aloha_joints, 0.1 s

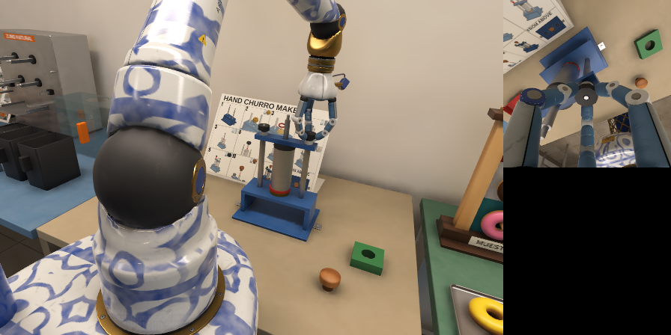R joints -15 32 -33 89 19 64 131, 555 -65 270, 1 1 -100, -89 -46 -1, 26, tips 0 -21 146, 17 11 146, -19 11 147. Torso joints 579. Base. Camera -162 -204 511, 83 34 -44, 40 -91 5
[-0.266, 0.561, -0.573, 1.548, 0.337, 1.124, 2.278, 0.18, 0.000, -0.021, 0.146, 0.017, 0.011, 0.146, -0.019, 0.011, 0.147, 0.579, 0.000, 0.000, 0.000]

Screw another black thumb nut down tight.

[-0.267, 0.566, -0.572, 1.537, 0.330, 1.135, 2.286, 0.20, 0.000, -0.022, 0.146, 0.018, 0.012, 0.146, -0.020, 0.012, 0.147, 0.579, 0.000, 0.000, 0.000]
